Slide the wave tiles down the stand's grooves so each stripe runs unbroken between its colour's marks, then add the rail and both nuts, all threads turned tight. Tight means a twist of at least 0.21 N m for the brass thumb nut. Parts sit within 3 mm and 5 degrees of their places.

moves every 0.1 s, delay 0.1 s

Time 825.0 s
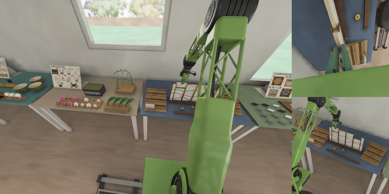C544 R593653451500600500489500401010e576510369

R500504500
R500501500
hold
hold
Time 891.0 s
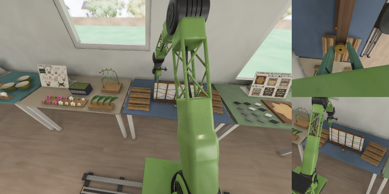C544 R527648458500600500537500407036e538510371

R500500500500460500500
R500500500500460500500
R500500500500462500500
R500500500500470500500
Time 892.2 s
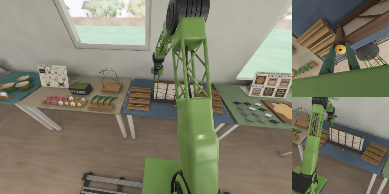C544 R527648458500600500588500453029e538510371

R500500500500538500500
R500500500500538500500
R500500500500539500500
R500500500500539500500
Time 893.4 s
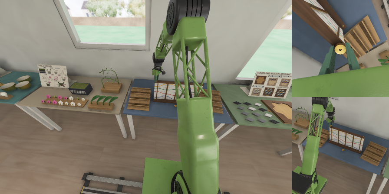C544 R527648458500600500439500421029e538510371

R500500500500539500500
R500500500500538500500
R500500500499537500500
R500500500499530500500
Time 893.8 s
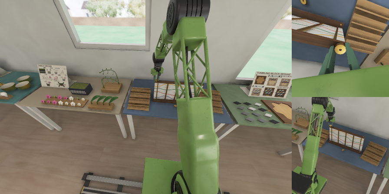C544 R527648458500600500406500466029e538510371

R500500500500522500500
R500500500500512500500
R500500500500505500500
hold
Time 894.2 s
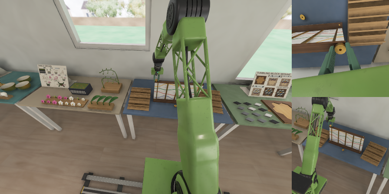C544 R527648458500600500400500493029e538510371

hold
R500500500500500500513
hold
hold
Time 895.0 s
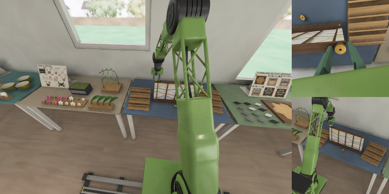C544 R527648458500600500400500493042e538510371

R503481497500494500500
R508479493500487500500
R516483487500483500500
R524489480500482500500
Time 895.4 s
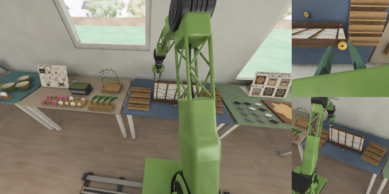C544 R529640456500600500402500480042e540506366

R530501475500482500500
R533511472500482500500
R534522472500483500500
R534528473500485500500
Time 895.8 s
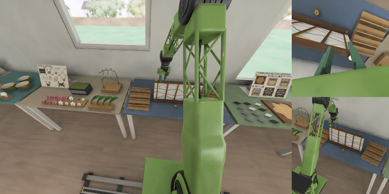C544 R542642445500600500411500455042e546500360

R533533474499486499500
R532536476499486499500
R530539479500486500500
R530540480500487500500
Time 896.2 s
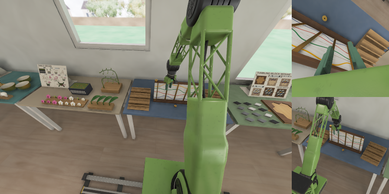C544 R557656434500600500423500436042e554502362

R530542484500487500500
R529542487500487500500
R529543491500487500500
R528544496500486499500
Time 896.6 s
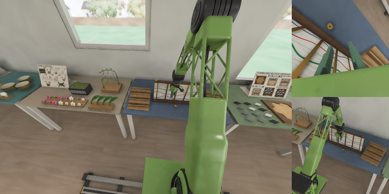C544 R569675428500600500437500422042e563509370

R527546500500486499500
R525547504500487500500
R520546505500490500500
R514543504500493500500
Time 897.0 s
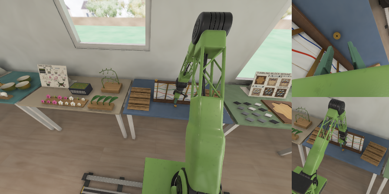C544 R581695428500600500454500411042e573523383

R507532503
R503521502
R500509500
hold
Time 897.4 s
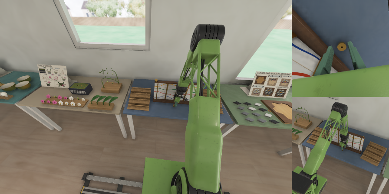C544 R584707429500600500458500409042e577534392

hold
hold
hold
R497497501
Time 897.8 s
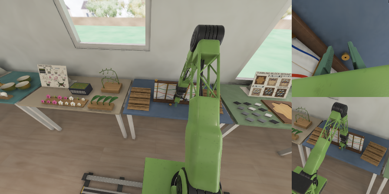C544 R584707429500600500458500409042e577535392

R492493502500499500500
R485489504
R479489506500499500500
R478497508
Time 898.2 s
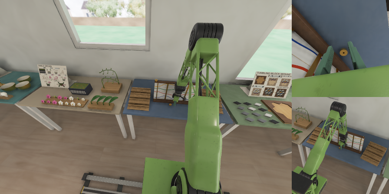C544 R579704431500600500459500409042e574533391

R481506509
R489511506
R495510502
R499506501
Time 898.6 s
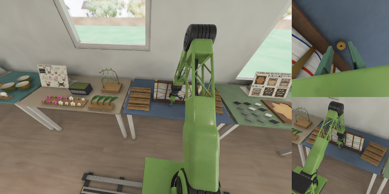C544 R572706433500600500459500409042e568534393

R500503501
hold
hold
hold
R497504500
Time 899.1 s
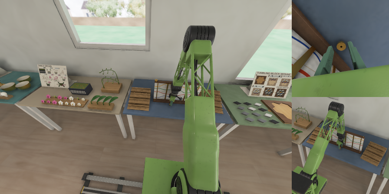C544 R572708434500600500459500409042e568536394

R495509501
R495513502
R498514501
R498514500500499500500
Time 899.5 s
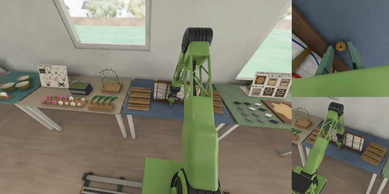C544 R571710434500600501459501409041e567538396

R499515500499499500479
R499514500
hold
hold
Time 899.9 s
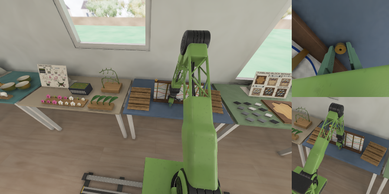C544 R570714434500600501460501409029e567541398

hold
hold
hold
hold
R500493500
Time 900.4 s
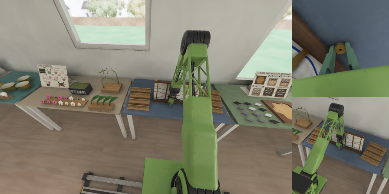C544 R570715434500600500460500408029e567541398

R500485499500499500500
R502475497500494500500
R505467494500488500500
R510459488500485500500
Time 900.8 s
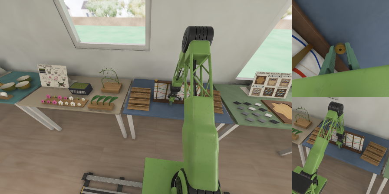C544 R571707433500600500466500406029e567536394

R515453485500484500500
R520451486499484500500
R524452488499484500500
R527453494500484500500
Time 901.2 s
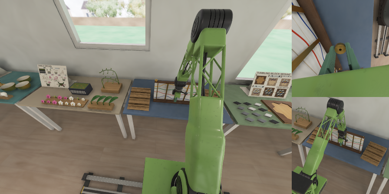C544 R578687428500600500489500401029e570520381

R529453501500485500500
R531454507499486500500
R532456510500486500500
R533458513500486500500
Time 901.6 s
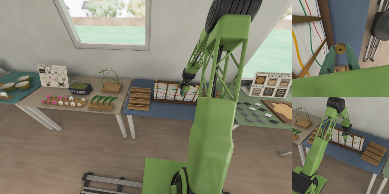C544 R591666429500600500512500401029e577508367

R534459515500486500500
R535461516500485500500
R536461515500485500500
R537462514500485500500
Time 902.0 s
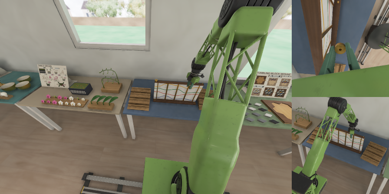C544 R606648435500600500533500406029e583502359

R539464514500485499500
R541467514501484499500
R541473513500482500500
R539483512500482500500
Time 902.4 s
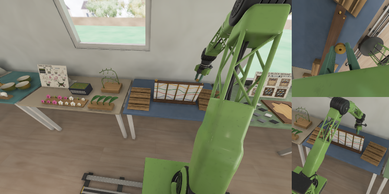C544 R623633441500600500555500416029e590501355

R535493511500482500500
R529503509500482500500
R523511508500483500500
R515514505501489499500
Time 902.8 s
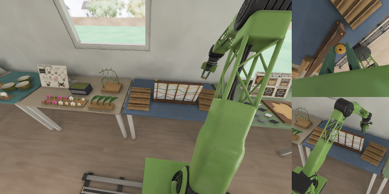C544 R637632445500600500575500434029e597505356

R508515502
R502509501
hold
hold
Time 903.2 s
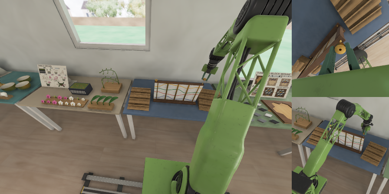C544 R640637446500600500580500439029e601508359

hold
R500501500
hold
hold
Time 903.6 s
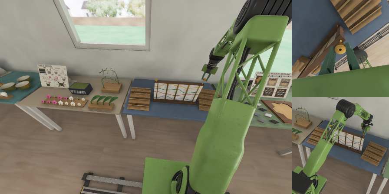C544 R640637446500600500580500439029e601508359

hold
R500501500
R500503500
R500504500
R500505500
R500505500
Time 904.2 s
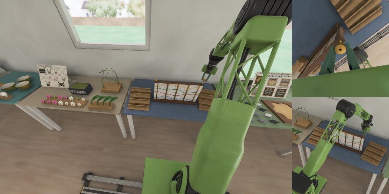C544 R640638446500600500579500439029e601508360

R500506500
R500505499
R500505499
R500505500
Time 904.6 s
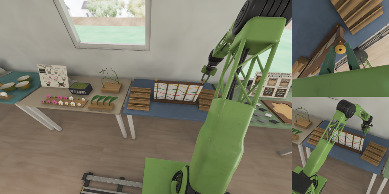C544 R640640446500600500579500439029e601509361

R500506501
R500505500
R500505500
R500505500
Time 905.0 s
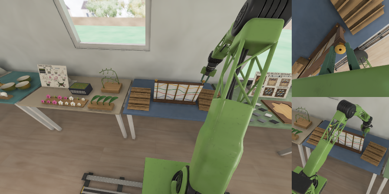C544 R640642446500600500579500439029e602510362

R500505500
R500505500
R500505500
R500505500
